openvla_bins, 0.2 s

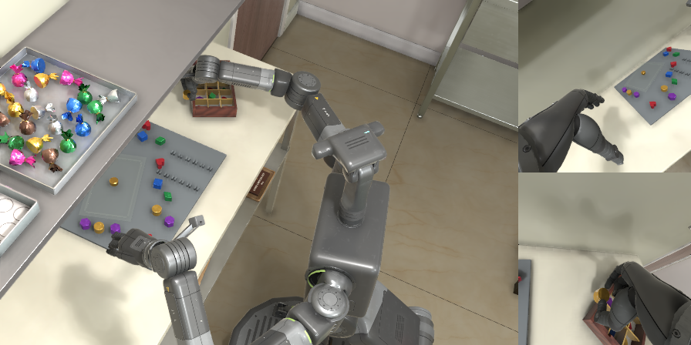R -241 -265 2001, -14 62 77, -42 -74 52, 13, tips 17 27 107, 17 65 108, 6 44 67, -10 41 60, -21 40 54. L -274 192 1386, -15 46 87, 81 57 -16, 96, tips 15 12 123, 21 -106 124, 4 -106 125, -13 -107 122, -28 -104 102. Base. Camera 1495, 13 -62 -77

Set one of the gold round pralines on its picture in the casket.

140 104 152 125 146 150 24 128 128 128 128 128 128 128 128 128 128 128 128 128 128 128 128 128 128 128 128 128 255 128 128 128 128 128 128 128 128 128 128 128 128 128 128 128 128 128 128
